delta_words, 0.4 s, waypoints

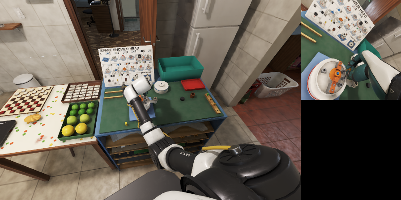R -33 567 579, 11 99 12, 0 -12 99, 2, tips 15 38 124, 24 54 126, 6 55 125, -10 43 56, -22 41 51. Base. Camera 701, 0 73 68, 100 0 0

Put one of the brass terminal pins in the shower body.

R left 2 down 1 near 1 tipnear 1 tipleft 3 close 2t501507498i499497499m500497498r500499500l500500500 B500500500
